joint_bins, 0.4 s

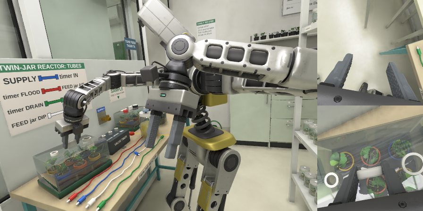R joints 96 5 -104 64 -104 92 115, 570 -75 148, 26 -38 -89, -83 -56 0, 39. L joints 92 95 -71 136 -96 91 56, 346 369 248, 41 12 -91, 27 -96 0, 59. Torso joints 440. Base. Camera 459 680 408, -35 -91 -21, -92 38 -10

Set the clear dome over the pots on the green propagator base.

128 127 129 126 129 129 126 126 128 128 128 128 128 128 128 138 128 128 128 128
